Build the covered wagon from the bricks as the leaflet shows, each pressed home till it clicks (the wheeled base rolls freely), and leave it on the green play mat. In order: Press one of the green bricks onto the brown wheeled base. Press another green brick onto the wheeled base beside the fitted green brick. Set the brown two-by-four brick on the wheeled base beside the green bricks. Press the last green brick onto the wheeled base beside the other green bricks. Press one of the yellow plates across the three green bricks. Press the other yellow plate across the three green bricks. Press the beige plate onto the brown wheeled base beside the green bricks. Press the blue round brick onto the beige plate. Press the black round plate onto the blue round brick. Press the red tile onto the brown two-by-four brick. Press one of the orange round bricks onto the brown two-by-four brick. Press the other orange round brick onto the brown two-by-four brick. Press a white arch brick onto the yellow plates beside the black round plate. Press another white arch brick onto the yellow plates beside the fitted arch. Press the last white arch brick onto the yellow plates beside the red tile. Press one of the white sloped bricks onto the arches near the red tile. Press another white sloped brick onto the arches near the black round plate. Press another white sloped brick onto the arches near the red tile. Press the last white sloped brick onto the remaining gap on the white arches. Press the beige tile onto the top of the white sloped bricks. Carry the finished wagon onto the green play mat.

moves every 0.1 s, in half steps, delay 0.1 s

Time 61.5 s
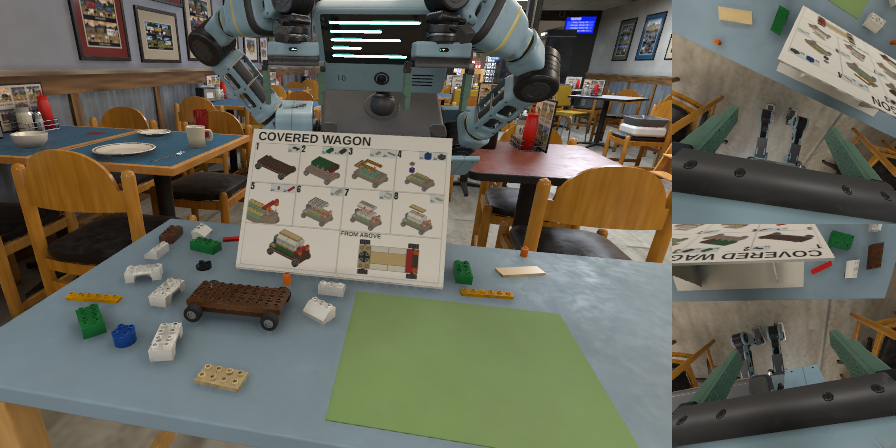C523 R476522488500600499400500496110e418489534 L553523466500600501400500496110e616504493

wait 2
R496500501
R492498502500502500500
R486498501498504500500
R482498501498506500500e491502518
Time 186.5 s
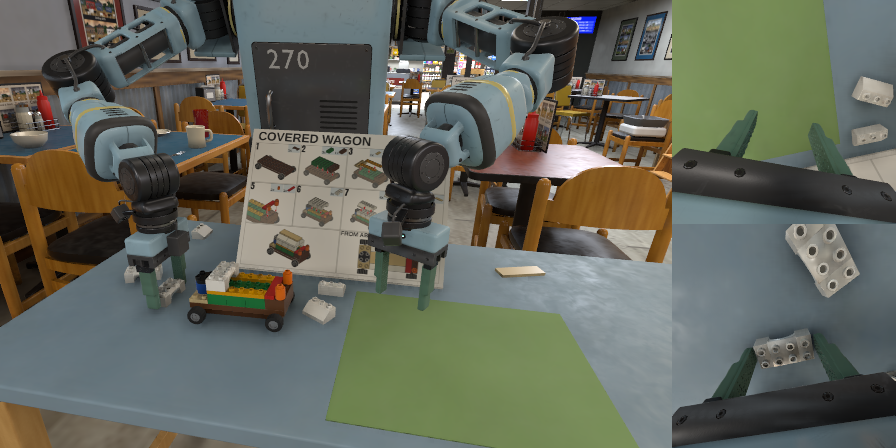C523 R426598399500600500520500598065e376512449 L528587383500600500422500562065e584496422

hold
hold
hold
R500486500
R502470500
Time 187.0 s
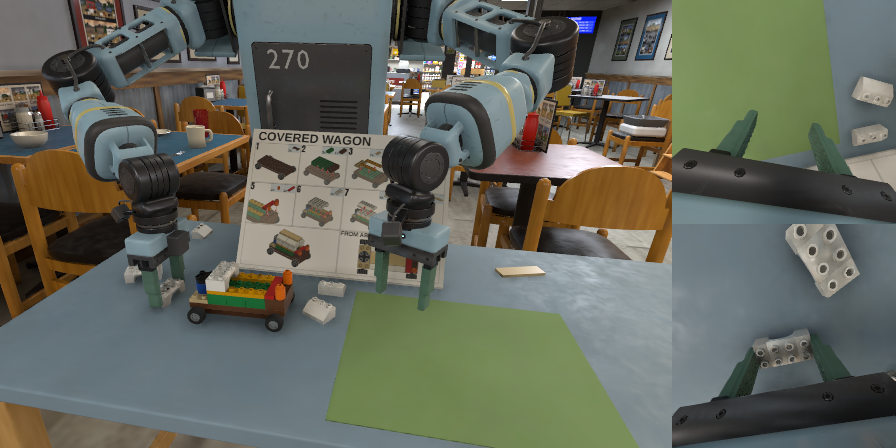C523 R426597400500600500520500598062e376512449 L528588383500600500422500562065e584496422

R511450496
R529434492502498500500
R554420485502496500500
R575414479500496500500
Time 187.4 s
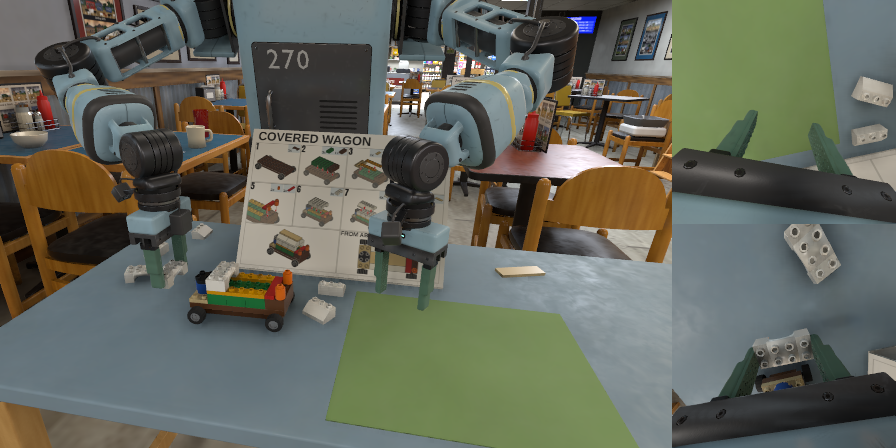C523 R430586398500600500519500598062e375508448 L528587383500600500422500562065e584496422

R595430475500496502500
R607452473500496500500
R605480473500496500500
R593500476
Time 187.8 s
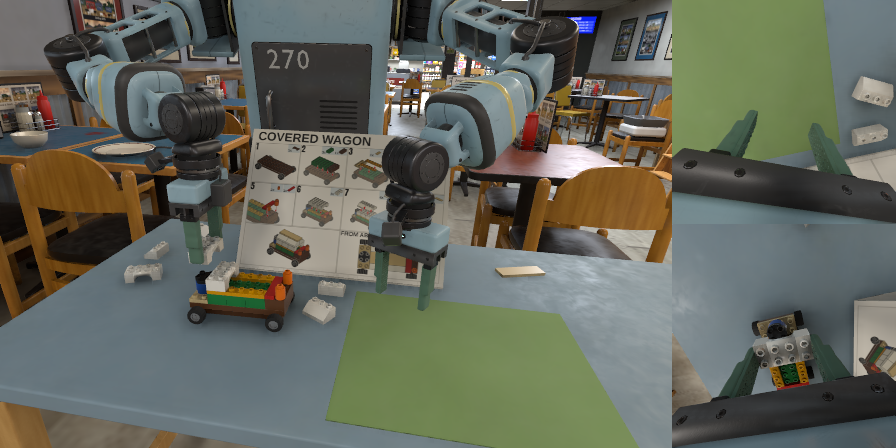C523 R451573393500600500516500599062e387505438 L528588383500600500422500562065e584496422

R570514482498498500500
R547518489
R523512493
hold
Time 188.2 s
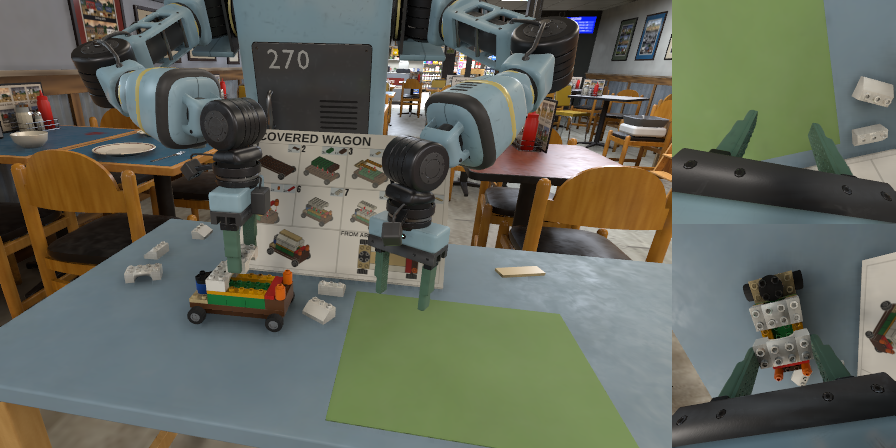C523 R464576389500600500515500599062e401507432 L528588383500600500422500562065e584496422

R500500500
hold
R498502500
R496512501
R493520503502498500500
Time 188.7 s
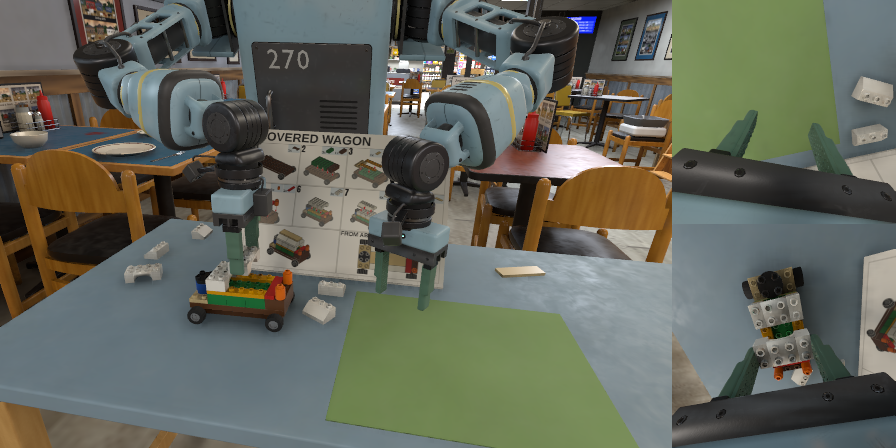C523 R464577389500600500515500599062e402507432 L528587383500600500422500562065e584496422

R493524503
R494522501
R496520501
R498514500
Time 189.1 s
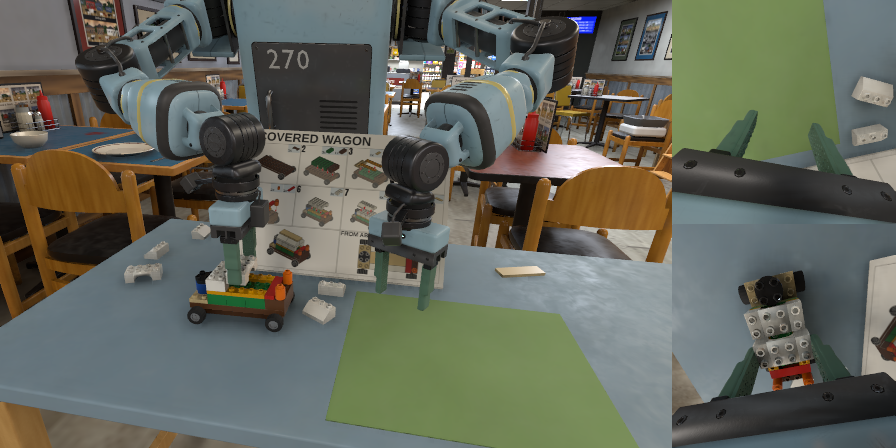C523 R463581390500600500514500599062e402509433 L528587383500600500422500562065e584496422

R500510500
R500508500
R500506498
hold
